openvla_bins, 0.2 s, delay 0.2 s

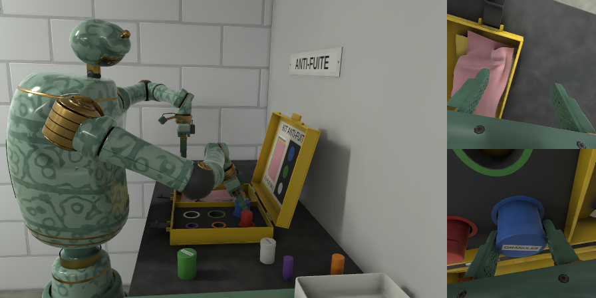R 71 196 1172, 45 86 25, -12 -21 97, 54. L -162 13 1373, -3 98 22, -16 -22 96, 80. Base. Camera 1328, 2 -97 -22

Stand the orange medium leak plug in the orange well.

128 126 128 128 128 128 152 128 128 128 128 128 128 186 128 128 128
